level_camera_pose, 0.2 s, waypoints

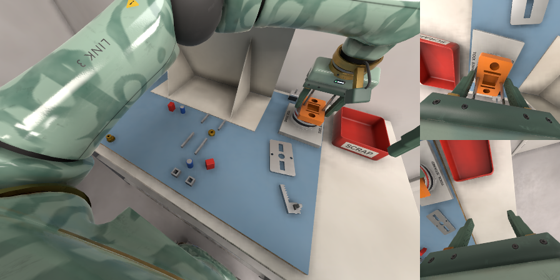R 369 205 119, 0 100 0, 87 0 -49, 74. L 285 247 308, 12 97 21, -87 0 49, 65. Base. Head 30 52. Camera 327, 0 79 62, 100 0 0
R592551280500600500587500451074 L571562327512597521413500549065 B500500500 E500500

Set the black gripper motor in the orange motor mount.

L571560327
